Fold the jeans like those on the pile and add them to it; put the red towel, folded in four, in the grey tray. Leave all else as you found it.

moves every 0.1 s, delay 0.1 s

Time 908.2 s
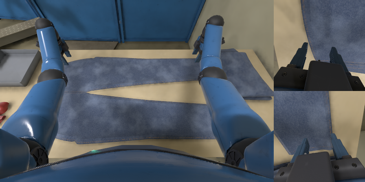C560 R598651403500600501499499600059e578602326 L390651397500600500501500400060e419602323 E500560

R500500499
hold
hold
R500505500 L500505500
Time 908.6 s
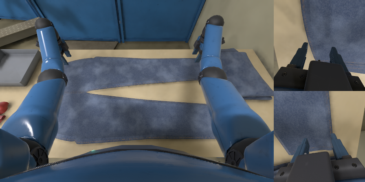C560 R598651403500600501499499600059e577602327 L390651397500600500501500400060e419602323 E500560

R501509500499500500500 L501510499
R501511499 L501511499
R500511500 L501511500500501500500
R500512500 L500511499
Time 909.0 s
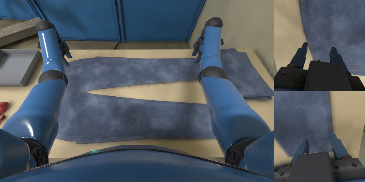C560 R599655403500600500499500600059e578602327 L390655397500600500500500400060e419603323 E500560

R501511500 L500511499
R501510500 L500511500
R500510500 L501510500
R500506500 L500505500
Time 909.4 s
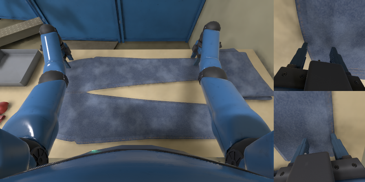C560 R599660404500600500499500600059e578602327 L390660397500600500500500400060e419604323 E500560

L500502499
hold
hold
hold
hold
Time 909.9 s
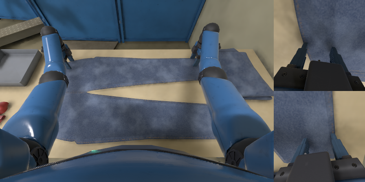C560 R599661404500600500499500600059e578602327 L390661397500600500500500400060e419604323 E500560

R500501500 L500501500
R500502499 L500502500
R500503499 L500502500
R500503500 L500501500
R500503500 L500501500
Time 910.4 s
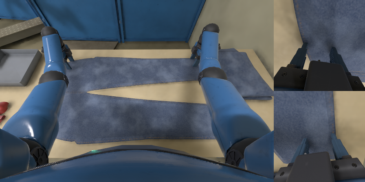C560 R599662403500600500499500600059e578602326 L390662397500600500500500400060e419604323 E500560

R500502500 L500502500
R500503500 L500502500
L500502500
R500501499 L500502499
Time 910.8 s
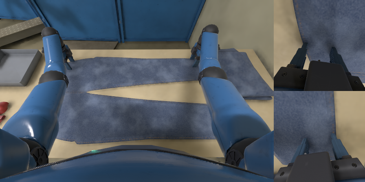C560 R599663404500600500499500600059e578602327 L390663397500600500500500400060e419604323 E500560

L500502499
R500502500
R500503500 L500502500
hold
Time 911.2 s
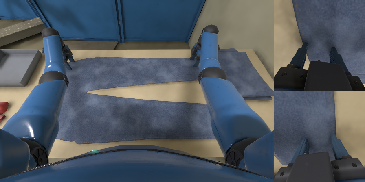C560 R599663404500600500499500600059e578602327 L390663397500600500500500400060e419604323 E500560

hold
L500503500
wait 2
R500503499500501500492 L500502499500500500491
R500503498 L500503498
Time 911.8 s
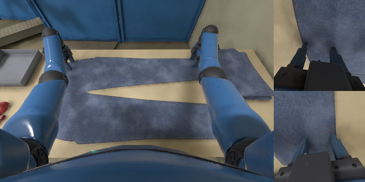C560 R599663404500600500500500600059e578602327 L390663397500600500500500400060e419604323 E500560

R500503497499500500490 L500503498500500500490
R500503497 L500503497
R500503497 L500503498500500500490
R500504497500500500490 L500504498500500500490
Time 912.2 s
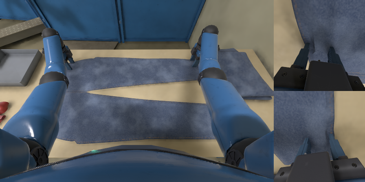C560 R599663403500600500500500600049e577603326 L390663396500600499500499400040e419605322 E500560

R500504497500500500490 L500504498501500500494
R500504497500500500494
R500504497500500500490 L500504498500500500493
R500504497 L500504497
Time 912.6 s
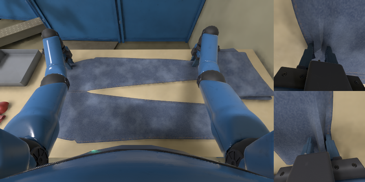C560 R599663402500600500500500600029e577606325 L390663395500600500500500400028e420607321 E500560

R500504497499500500492 L500504497500500500495
R500505497 L499504497
R501505497500500500495 L499504498500500501492
R501504496 L500505497
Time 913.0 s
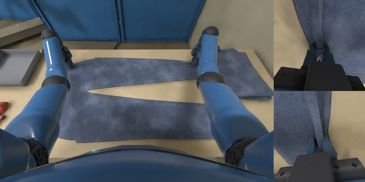C560 R599663401500600500500500600017e577607324 L390663394500600500500500400016e420609320 E500560

R501504497499500500493 L500505497499500500494
R500504497 L500504496
R500505497499500499496 L499504496499500500494
R500505496 L499504496500500500494
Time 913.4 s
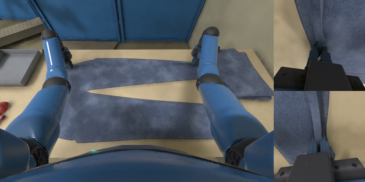C560 R599663400500600500500500600008e577608323 L390663393500600500500500400009e420609320 E500560

R501504496 L499504496500500500495
R501504496 L500504496499500500495
R501505497
hold
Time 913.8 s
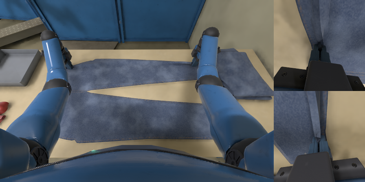C560 R599663399500600500499500600008e577610322 L390663392500600500499500400008e420611318 E500560

R501504498
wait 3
R501501496501501500500 L499501496501499500500
R501497493503501500500 L499498493503499500500
R502492490505500500500 L499493491504500501500
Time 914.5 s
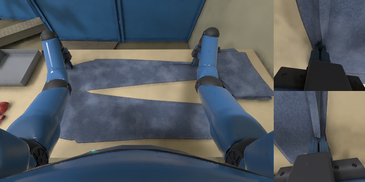C560 R599663398500600501500499600007e577611321 L390663392500600501500501400007e420612317 E500560

R502488487506500500500 L499489489505500501500
R502485485507500500500 L499486486507499500500
R502484484507500500500 L498486485508499500500
R501484483508500500500 L498487485508500500500
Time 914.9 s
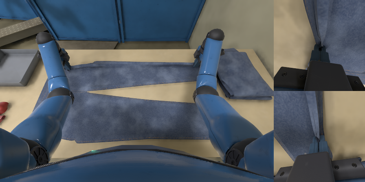C560 R599658393500600510500490600006e576621313 L390659387500600510501510400005e421621310 E500560

R501485482508500500500 L499488484507500500500
R501486481508500500500 L499488483507500501500
R501487480508500500500 L499488483508500501500
R501487480508500500500 L499489483508500500500
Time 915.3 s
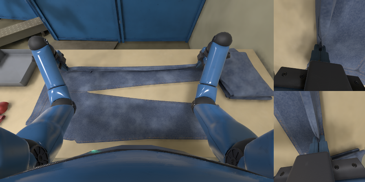C560 R599651384500597523500477597006e576631302 L390653380499597522501522403005e423630300 E500560

R500488480508500500500 L499490483508500500500
R501489481507500500500 L499491484508500500500
R501491482506500500500 L499493485507500500500
R500493485505500500500 L499494487505500500500
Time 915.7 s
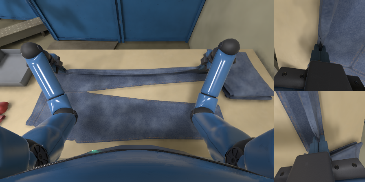C560 R599646376499594534500466594006e575637294 L390649373500594534501534406005e424636292 E500560

R500495489504501500500 L499495490504500501500
R501497494
hold
hold
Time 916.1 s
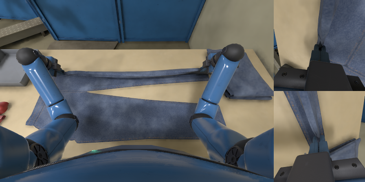C560 R599645372500592539501461592006e574638291 L390648370500592538500538408005e424637290 E500560

hold
hold
R501495499e500497500 L499495499e500497500
R500488499e500490500 L499488499e500490500
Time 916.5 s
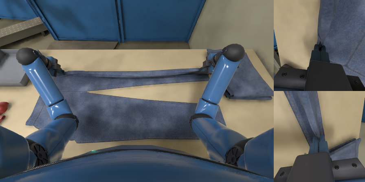C560 R599645372500592538501462592006e574638291 L390648369500593538500538407005e424637290 E500560

R500481500e500482500 L499480500e499482500
R501475500e501478501 L498474500e499478501
R501472499e501477502 L498472499e498477502
R501475499e501478501 L499474499e499478501
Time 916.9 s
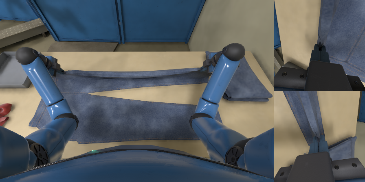C560 R599643372500592538501462592006e575637292 L390646369500592538500538408005e424636290 E500560

R501478500e500479500 L499477500e500479500
R501479500e500480499 L499478500e500480499
R500480500e500480499 L498479500e500480499
R500483500e499481497 L498482499e501481498
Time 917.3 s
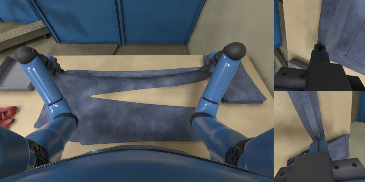C560 R599643372500592538501462592006e575637292 L390646369500593538500538407005e424636290 E500560

R501489499e499485496 L499488499e501485497
L499495500
hold
hold
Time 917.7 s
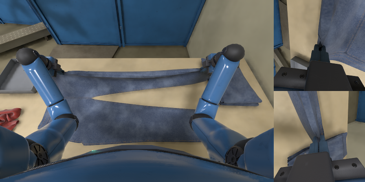C560 R599645372499592538501462592006e574639291 L390648369500593538500538407005e424638290 E500560

hold
hold
hold
hold
